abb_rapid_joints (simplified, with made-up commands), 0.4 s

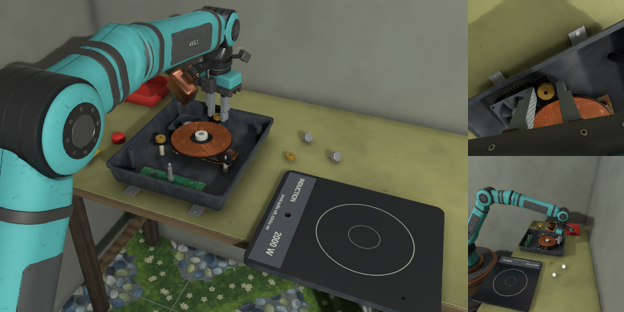R joints -24 26 76 0 78 -165, 835 346 55, 0 0 -100, 15 -99 0, 31. Base. Camera 175 -365 639, 57 56 -59, 71 -70 1
MoveAbsJ [-24.0,25.7,76.1,0.2,78.0,-164.7], v10, fine, tool0;
g_MoveTo 30.7;
Set_base [0.0,0.0,0.0];

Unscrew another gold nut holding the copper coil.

MoveAbsJ [-24.1,25.8,75.9,0.1,78.1,-113.8], v10, fine, tool0;
Set_base [-0.1,0.0,0.0];
